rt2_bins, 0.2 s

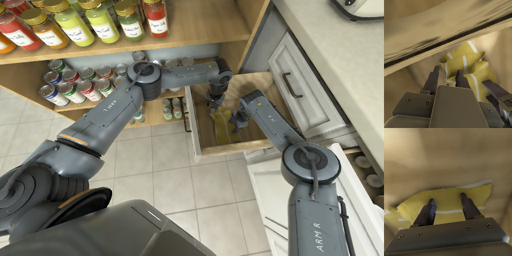R 585 -30 466, -5 5 -100, -74 -67 0, 60. L 622 135 513, 12 3 -99, 14 -99 -1, 42. Base. Head 31 69. Camera 208 29 1184, 31 19 -93, 52 -85 0

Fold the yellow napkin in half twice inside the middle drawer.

0 128 128 128 128 128 128 93 129 132 127 128 126 154 141 128 128 128 128 128
